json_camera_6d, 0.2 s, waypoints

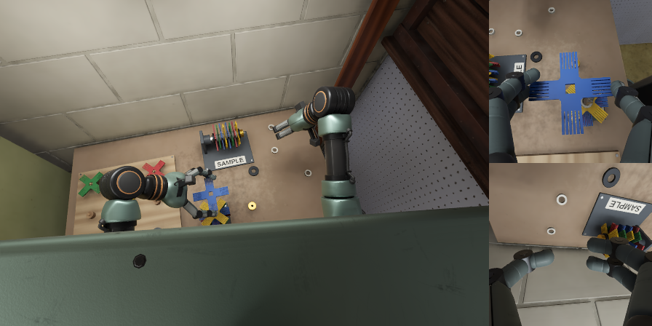R 139 -109 735, -27 13 95, -87 39 -30, 35, tips 0 -27 129, 12 26 131, -12 25 130. L -98 86 634, 67 18 73, 13 93 -35, 91, tips 0 58 146, 12 -44 147, -12 -56 146. Base. Head -4 66. Camera 809, 0 -41 -91
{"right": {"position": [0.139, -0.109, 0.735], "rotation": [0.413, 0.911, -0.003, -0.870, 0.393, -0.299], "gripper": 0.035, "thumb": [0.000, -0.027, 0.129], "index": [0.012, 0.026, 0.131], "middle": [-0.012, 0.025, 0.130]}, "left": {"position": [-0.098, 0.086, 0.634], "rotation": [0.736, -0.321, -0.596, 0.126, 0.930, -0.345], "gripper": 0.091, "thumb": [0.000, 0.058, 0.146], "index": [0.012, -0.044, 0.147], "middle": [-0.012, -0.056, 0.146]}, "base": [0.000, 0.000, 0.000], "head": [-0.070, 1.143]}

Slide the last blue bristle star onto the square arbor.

{"right": {"position": [0.143, -0.110, 0.737], "rotation": [0.411, 0.912, -0.003, -0.870, 0.391, -0.301], "gripper": 0.035, "thumb": [0.000, -0.027, 0.129], "index": [0.012, 0.026, 0.131], "middle": [-0.012, 0.025, 0.130]}, "left": {"position": [-0.094, 0.085, 0.634], "rotation": [0.738, -0.321, -0.594, 0.126, 0.930, -0.345], "gripper": 0.076, "thumb": [0.000, 0.049, 0.146], "index": [0.012, -0.044, 0.147], "middle": [-0.012, -0.044, 0.147]}, "base": [0.000, 0.000, 0.000], "head": [-0.067, 1.143]}
